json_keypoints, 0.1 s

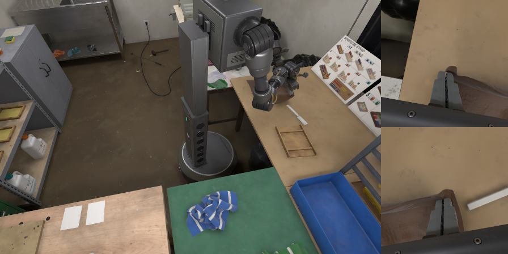R 522 -166 919, 33 -6 -94, -19 -98 -1, 2. L 590 75 919, 34 -6 -94, -19 -98 0, 1. Base. Camera -466 -911 1864, 21 60 -77, 93 -37 -4
{"right": {"points": [482.0, -158.6, 1031.8, 524.2, -155.0, 919.0, 520.1, -176.1, 918.9]}, "left": {"points": [549.3, 81.9, 1031.8, 587.6, 64.1, 919.0, 591.7, 85.2, 919.1]}, "base": [0.0, 0.0, 0.000]}

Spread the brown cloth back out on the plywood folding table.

{"right": {"points": [499.8, -164.1, 1016.5, 542.5, -161.1, 904.0, 538.8, -180.7, 903.9]}, "left": {"points": [566.7, 79.3, 1018.3, 605.6, 62.1, 905.6, 609.4, 81.7, 905.7]}, "base": [0.1, 0.0, 0.000]}
